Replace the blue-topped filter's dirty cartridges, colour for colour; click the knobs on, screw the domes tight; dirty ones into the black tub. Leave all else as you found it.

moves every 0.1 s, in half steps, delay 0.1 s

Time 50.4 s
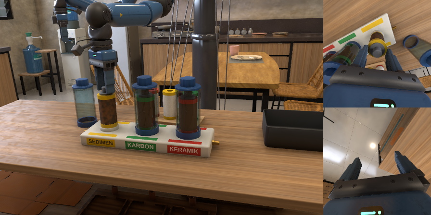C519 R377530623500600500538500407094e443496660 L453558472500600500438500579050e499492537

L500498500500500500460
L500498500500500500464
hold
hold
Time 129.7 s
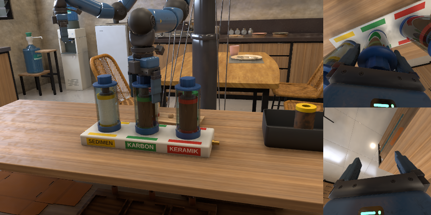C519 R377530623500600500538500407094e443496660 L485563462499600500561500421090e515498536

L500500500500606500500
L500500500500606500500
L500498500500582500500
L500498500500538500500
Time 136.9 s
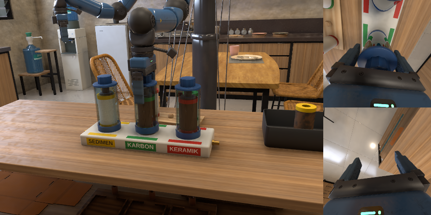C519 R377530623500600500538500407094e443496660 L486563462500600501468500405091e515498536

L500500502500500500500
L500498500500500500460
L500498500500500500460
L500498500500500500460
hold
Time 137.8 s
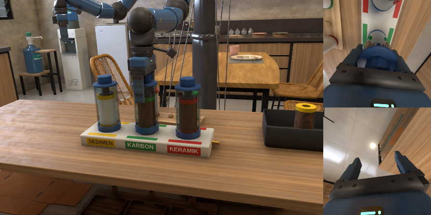C519 R377530623500600500538500407094e443496660 L486563462500600500469500405079e515498536

L500500502500414500500
L500500502500398500500
L500500502500394500500
L500500502500394500500
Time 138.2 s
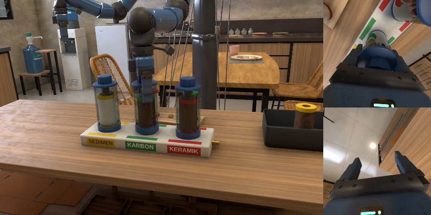C519 R377530623500600500538500407094e443496660 L486563462500600500531500405079e515498537

L500500502500394500500
L500500502500394500500
L500500502500394500500
L500500502500394500500
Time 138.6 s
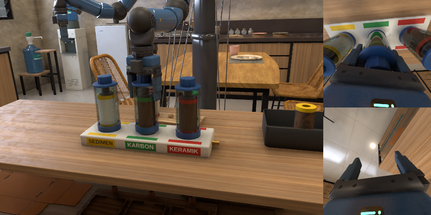C519 R377530623500600500538500407094e443496660 L486563462500600500590500457079e515498536

L500500502500394500500
L500498502500394500500
L500498502500394502500
L500498502500392502500
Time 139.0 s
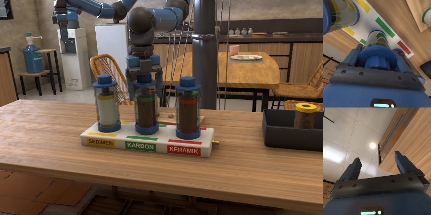C519 R377530623500600500538500407094e443496660 L486563462500600500594500535079e515498536

L500496502500392502500
L500496502500394502500
L500496502500394500500
L498494502500394500500
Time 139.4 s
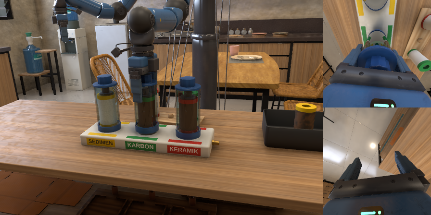C519 R377530623500600500538500407094e443496660 L486562462500600500539500592079e515498536

L498494500500394500500
L500494500500392500500
L500492500498394500500
L500492500498394500500
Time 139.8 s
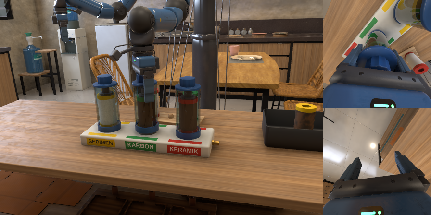C519 R377530623500600500538500407094e443496660 L486562462500600500460500592079e515498536

L500492500500402500500
L500492500500438500500
L500496502498478500500
hold
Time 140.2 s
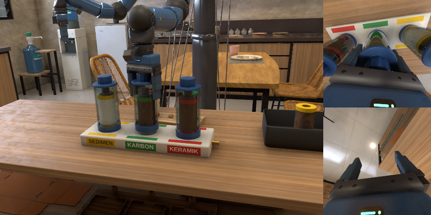C519 R377530623500600500538500407094e443496660 L486561462500600500416500555079e515498536

hold
L500478500
L500450500
L500424502
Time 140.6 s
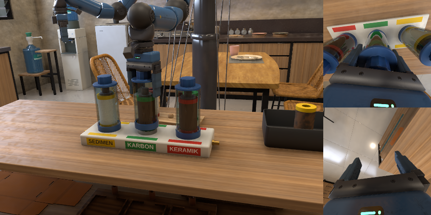C519 R377530623500600500538500407094e443496660 L485558462500600500416500555079e515499537

L502406502
L500406502
L500418502
L499434504494502501500
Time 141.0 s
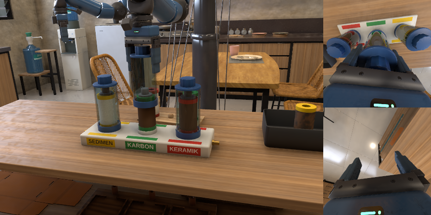C519 R377530623500600500538500407094e443496660 L486539462500600499416500555079e515498536

L498448509488504501500
L496454521482508500500
L490454531476512501500
L482468547478514501500
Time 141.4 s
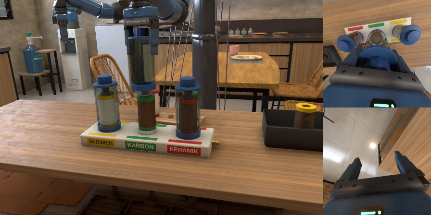C519 R377530623500600500538500407094e443496660 L485528465499599488419506558079e515500539

L473486563481516498500
L468512577489518496500
L465532583499520494500
L460548578507522492500
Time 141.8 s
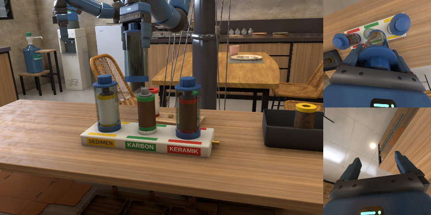C519 R377530623500600500538500407094e443496660 L479527480498597477427515567079e515508552

L454560571511522494500
L449566564513520495500
L445568559513518495500
L440568554514518497500
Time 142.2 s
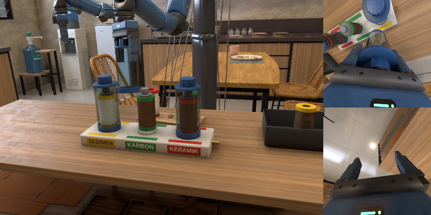C519 R377530623500600500538500407094e443496660 L468541495500599485440512579079e515511562

L440570552514520499500
L439570548512520499500
L442572545512518499500
L451574539510514500500
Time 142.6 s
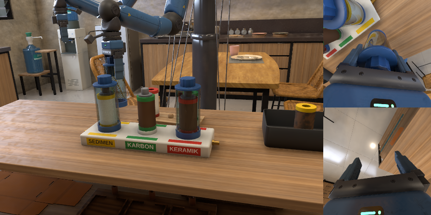C519 R377530623500600500538500407094e443496660 L454557506501600495452505588079e511511565

L462572531509512502500
L477558517
L493544506
L500528500500500500500
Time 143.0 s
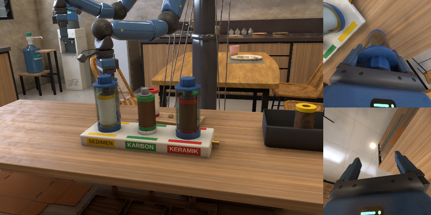C519 R377530623500600500538500407094e443496660 L447572512500600500458500591079e508510565

L502516500
L500506498
hold
hold
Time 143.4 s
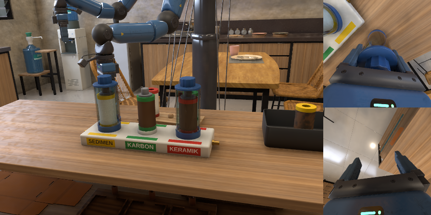C519 R377530623500600500538500407094e443496660 L447575512500600500459500591079e507510564

hold
L500504500500500500515
hold
hold
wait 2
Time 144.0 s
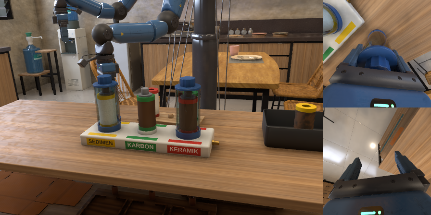C519 R377530623500600500538500407094e443496660 L447575512500600500459500591079e507510564

hold
L502494500
L502476500
L502452502
